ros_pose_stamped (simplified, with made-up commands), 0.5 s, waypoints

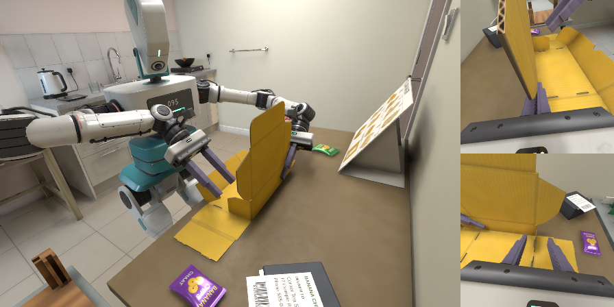R 503 -141 101, 75 10 -65, 10 -99 -4, 55. L 560 82 34, 7 -80 -59, -100 -9 0, 3. Camera 849 -502 451, -59 67 -45, 78 63 -7
right_pose: {position: {x: 0.5027, y: -0.1408, z: 0.1013}, orientation: {x: -0.908, y: -0.034, z: -0.415, w: 0.040}}
right_gripper: {position: 0.0548}
left_pose: {position: {x: 0.5596, y: 0.0820, z: 0.0340}, orientation: {x: 0.658, y: -0.603, z: 0.332, w: 0.306}}
left_gripper: {position: 0.0025}

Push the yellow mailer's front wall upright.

right_pose: {position: {x: 0.5003, y: -0.1353, z: 0.1013}, orientation: {x: -0.899, y: -0.041, z: -0.435, w: 0.022}}
right_gripper: {position: 0.0542}
left_pose: {position: {x: 0.5589, y: 0.0807, z: 0.0301}, orientation: {x: 0.658, y: -0.601, z: 0.330, w: 0.310}}
left_gripper: {position: 0.0000}
